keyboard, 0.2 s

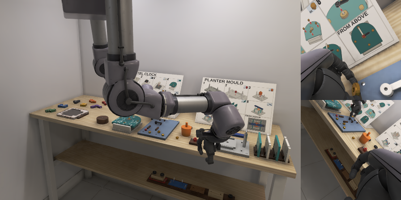R 211 426 692, -2 100 2, -6 -2 100, 20, tips 15 22 108, 23 71 110, 5 43 74, -11 40 66, -27 38 59. L 28 494 1287, 1 100 4, -25 4 -97, 9, tips 14 -29 124, 22 -63 126, 5 -44 69, -11 -40 61, -27 -38 56. Base. Camera 511, 1 28 96, 100 -2 0

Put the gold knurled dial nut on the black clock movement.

R> x1 L> x9 middle 0 0 -2 ring 0 0 -1 little 0 0 -2
